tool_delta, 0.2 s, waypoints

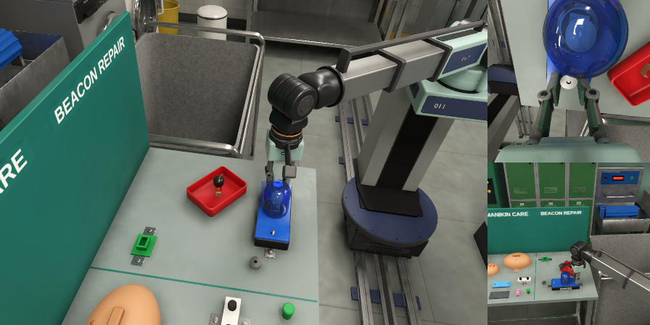R 113 600 592, 0 100 0, -100 0 -6, 24. Camera 651, 4 68 74, 100 -6 0

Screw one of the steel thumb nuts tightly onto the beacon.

R500500500500500536489
